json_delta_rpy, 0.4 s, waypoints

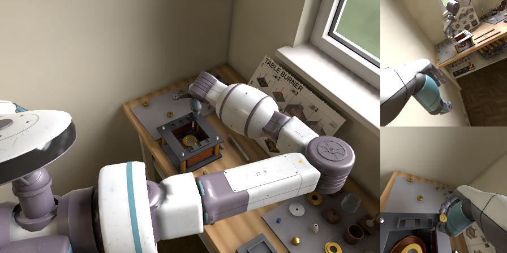R 609 -454 134, -1 0 -100, 99 -15 -1, 23, tips 22 37 153, 34 79 154, 8 80 154. L 500 178 255, 1 -1 -100, -50 86 -1, 58, tips 21 -19 153, 30 -97 154, 6 -97 155. Base. Camera -311 -256 1100, 65 -12 -75, -19 -98 0

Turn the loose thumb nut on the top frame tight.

{"right": {"position": {"x": 0.9, "y": -1.8, "z": -1.9}, "rotation": {"roll": 0.2, "pitch": -0.5, "yaw": 33.6}, "grip": 0.21, "thumb": {"thumb_x": -0.9, "thumb_y": -3.0, "thumb_z": 1.0}, "index": {"index_x": -1.0, "index_y": 3.0, "index_z": 1.0}, "middle": {"middle_x": 1.0, "middle_y": -5.0, "middle_z": 1.1}}, "left": {"position": {"x": 0.6, "y": 0.0, "z": -0.2}, "rotation": {"roll": 0.1, "pitch": 0.0, "yaw": 0.0}, "thumb": {"thumb_x": 0.1, "thumb_y": 0.0, "thumb_z": 0.0}, "index": {"index_x": 0.5, "index_y": -0.3, "index_z": 0.4}, "middle": {"middle_x": 0.0, "middle_y": 0.3, "middle_z": -0.6}}, "base": {"forward": 0.1, "left": 0.0, "turn_left": 0.0}}
